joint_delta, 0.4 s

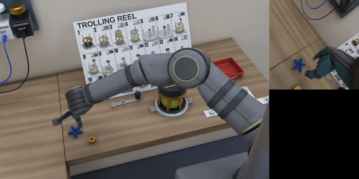R joints -27 61 42 73 -85 52 89, 466 427 885, -1 0 -100, 99 16 -1, 27, tips 13 12 105, 13 67 105, 5 36 63. Torso joints 577. Base. Camera -220 350 1658, 70 -13 -70, -23 -97 -6

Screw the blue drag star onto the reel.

R476526493462496498497499t500500500i500500500m500500500 B500500500
